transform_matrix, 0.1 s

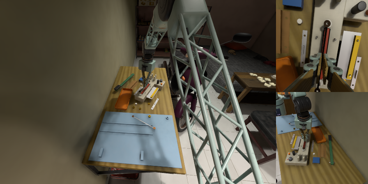R 877 219 110, -6 3 -100, -43 -90 0, 3. Camera 63 217 760, 73 6 -68, 9 -100 0
matrix: 0.900 -0.432 -0.058 0.877 -0.431 -0.902 0.029 0.219 -0.064 -0.001 -0.998 0.110; gripper: 0.003

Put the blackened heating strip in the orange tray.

matrix: 0.926 -0.375 -0.050 0.860 -0.374 -0.927 0.023 0.248 -0.055 -0.002 -0.998 0.120; gripper: 0.000
